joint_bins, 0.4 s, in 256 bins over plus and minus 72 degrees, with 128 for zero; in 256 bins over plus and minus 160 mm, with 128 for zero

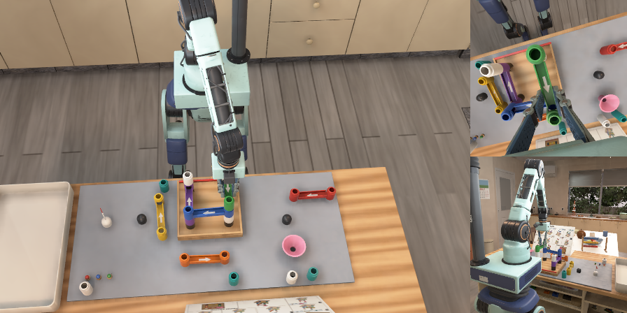R joints 3 25 14 114 -8 43 15, 465 64 178, 0 0 -100, -1 100 0, 23. Torso joints 404. Base. Camera 1231 16 1541, -55 5 -83, 7 100 1

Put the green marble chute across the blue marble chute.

128 130 127 128 127 125 129 0 128 128 128 128
